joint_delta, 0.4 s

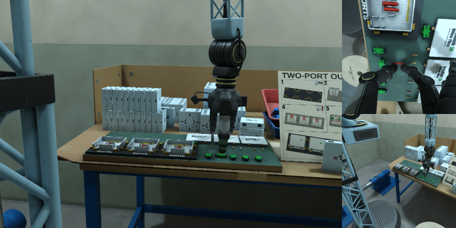R joints 13 75 -1 100 7 5 -41, 624 -132 48, 0 0 -100, 93 36 0, 6, tips 0 -15 176, 30 125 157, 0 14 179, -30 125 157. Torso joints 799. Base. Camera -257 -421 339, 86 46 -21, 47 -88 1

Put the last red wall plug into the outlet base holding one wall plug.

R500493500505500501500494t500502499i500493506m500496498r500493507
